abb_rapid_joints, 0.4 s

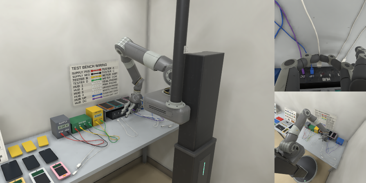R joints -15 67 -42 104 -88 -49 30, 570 -154 66, 8 5 -100, 4 100 5, 0, tips 0 -14 158, 30 113 166, 0 6 160, -30 116 164. Torso joints 878. Base. Camera -559 854 721, 71 -64 -30, -67 -74 1
MoveAbsJ [-15.3,66.8,-42.5,104.2,-88.4,-49.5,29.6], vmax, fine, tool0;
g_MoveTo 0.0;
Set_thumb [0.0,-13.6,157.8];
Set_index [30.3,113.3,166.0];
Set_middle [0.0,6.4,160.4];
Set_ring [-30.3,115.6,164.5];
Set_torso [877.8];
Set_base [0.0,0.0,0.0];

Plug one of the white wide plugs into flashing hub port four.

MoveAbsJ [-14.3,72.9,-41.8,92.7,-90.1,-51.6,36.1], vmax, fine, tool0;
Set_thumb [0.0,-4.6,152.9];
Set_index [30.3,110.8,167.4];
Set_middle [0.0,-7.7,151.5];
Set_ring [-30.3,110.8,168.0];
